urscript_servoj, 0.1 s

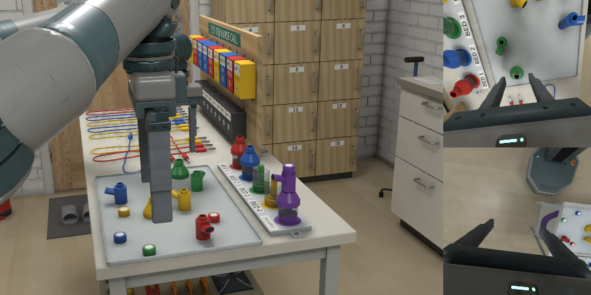R joints 106 66 -82 125 -71 105 -118, 445 -348 251, 0 0 -100, 0 100 0, 128. L joints 101 55 -107 107 -86 81 -38, 576 334 83, 0 0 -100, -100 -1 0, 64. Torso joints 638. Base. Camera 379 -1045 540, 21 93 -31, 97 -23 -1
servoj([1.8548, 1.1545, -1.4253, 2.1863, -1.2356, 1.8287, -2.0567]) # right
rq_move(0) # right
servoj([1.7604, 0.9611, -1.8613, 1.8748, -1.5078, 1.4080, -0.6639]) # left
rq_move(128) # left
set_torso([0.638])
set_base([0.000, 0.000, 0.0000])

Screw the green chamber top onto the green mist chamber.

servoj([1.7447, 0.9603, -1.8649, 1.8664, -1.5195, 1.3950, -0.6698]) # left
set_base([0.000, 0.000, 0.0003])
